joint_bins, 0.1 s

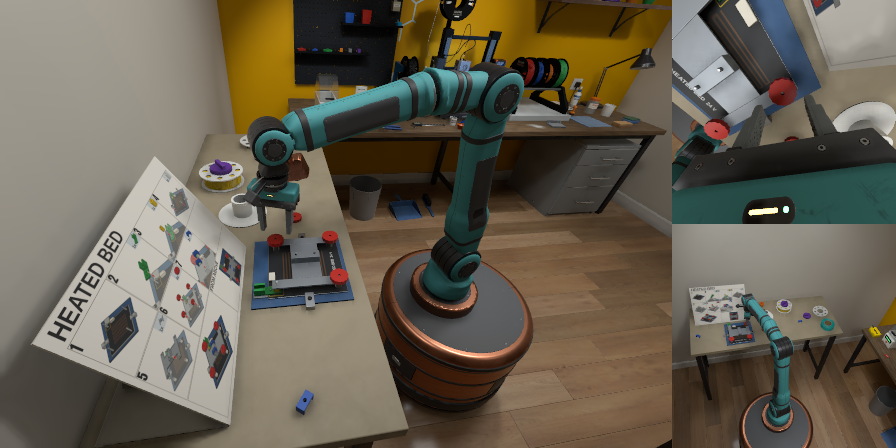R joints -29 6 97 0 77 119, 632 316 75, 0 0 -100, 100 0 0, 55. Camera 424 907 563, 8 -79 -61, -99 -14 6

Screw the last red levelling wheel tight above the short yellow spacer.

133 125 132 128 127 101 127
